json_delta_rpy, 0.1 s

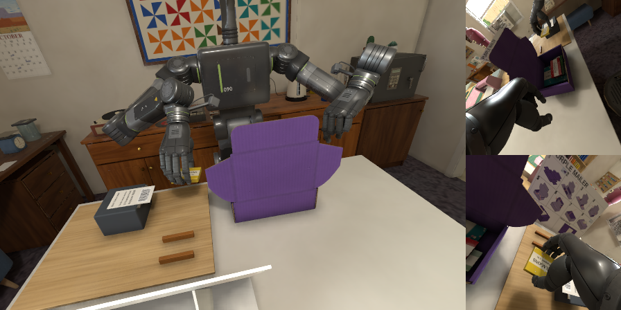R 462 -222 133, 0 0 -100, 98 -19 0, 53, tips 15 12 124, 22 80 125, 4 80 125, -13 80 122, -28 77 110. L 452 210 165, 0 0 -100, -34 94 0, 14, tips 15 -27 125, 15 -67 125, 6 -43 74, -10 -40 66, -21 -39 60. Base. Camera 976 -146 458, -87 9 -49, 16 98 -10

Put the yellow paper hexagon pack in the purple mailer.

{"right": {"position": {"x": 0.6, "y": 22.7, "z": -1.9}, "rotation": {"roll": 0.3, "pitch": -0.3, "yaw": 0.9}, "grip": 0.40}}
